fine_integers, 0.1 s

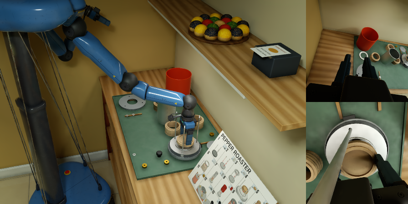R 343 -725 96, -1 0 -100, -54 -84 0, 78. L 503 52 494, 61 -58 -55, -62 -78 13, 28. Base. Camera -718 -1450 1156, 62 56 -55, 68 -74 1
34334,-72515,9591,30121,-8852,-162,7840,50254,5171,49351,23333,-7221,11870,2818,0,0,0

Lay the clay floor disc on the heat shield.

34184,-72456,9161,30219,-8779,-30,7094,50198,5271,49365,23325,-7215,11877,2818,4,-2,2
